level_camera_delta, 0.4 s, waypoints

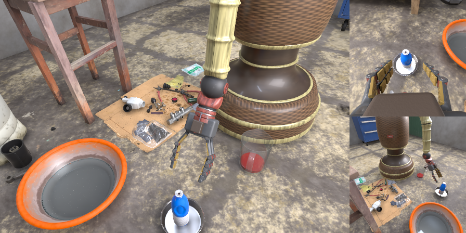R 4 621 477, -33 78 -54, -86 -2 51, 92. Camera 828, -4 64 77, 100 6 0

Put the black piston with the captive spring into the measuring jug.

R508516649524464509500
